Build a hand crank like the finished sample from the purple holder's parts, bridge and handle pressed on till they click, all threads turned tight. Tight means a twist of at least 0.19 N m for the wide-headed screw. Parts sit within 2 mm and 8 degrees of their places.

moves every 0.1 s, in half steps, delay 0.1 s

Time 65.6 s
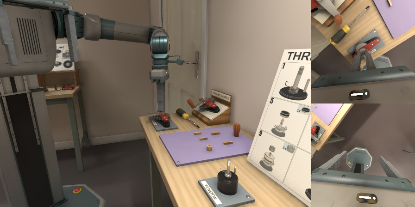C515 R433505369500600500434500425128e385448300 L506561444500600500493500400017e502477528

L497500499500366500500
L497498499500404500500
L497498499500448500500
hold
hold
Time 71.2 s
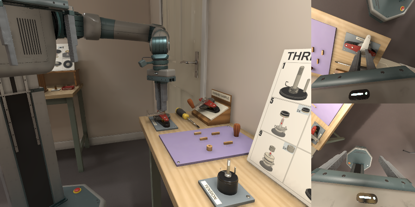C515 R433505369500600500434500425128e385448301 L506561444500600500421501561017e502474527

L497498502500362500500
L498498501500362500500
L496498501500362500500e502500496
L497498499500362500500
L497496499500362500500
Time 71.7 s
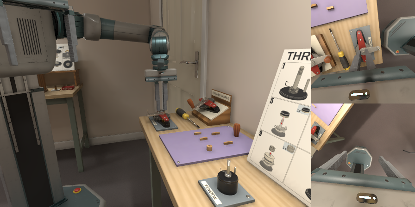C515 R433505369500600500434500425128e385448301 L506561444500600500406500466017e502475528

L497498499500362500500
L497498499500362500500
L497498499500362500500
L497500499500362500500e501506494
L498500501500362500500
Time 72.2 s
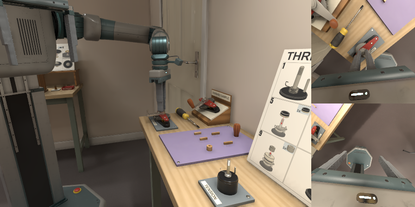C515 R433504369500600500434500425128e385448301 L506561444500600500479500402017e502477528

L498500501500370500500
L498500501500408500500
L497500499500450500500
hold
hold
